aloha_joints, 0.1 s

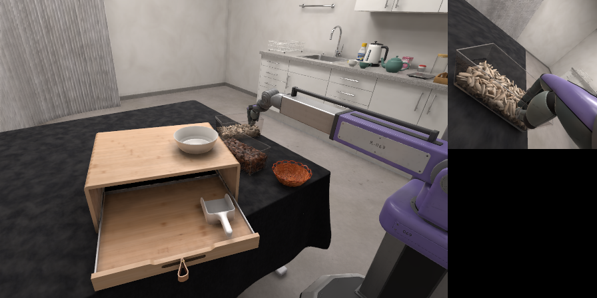R joints 93 90 236 -11 -46 16, -5 -854 88, -3 -14 -99, -25 -96 14, 1, tips 13 38 121, 17 54 121, 1 54 123, -12 54 119, -28 55 107. Torso joints 520. Camera 849 60 594, -53 -70 -47, -81 58 4
[1.619, 1.572, 0.236, -0.200, -0.803, 0.285, 0.01, 0.013, 0.038, 0.121, 0.017, 0.054, 0.121, 0.001, 0.054, 0.123, -0.012, 0.054, 0.119, -0.028, 0.055, 0.107, 0.520]

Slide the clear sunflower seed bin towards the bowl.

[1.619, 1.570, 0.236, -0.201, -0.803, 0.287, 0.04, 0.013, 0.035, 0.121, 0.016, 0.057, 0.121, 0.000, 0.058, 0.123, -0.013, 0.058, 0.120, -0.028, 0.059, 0.108, 0.520]
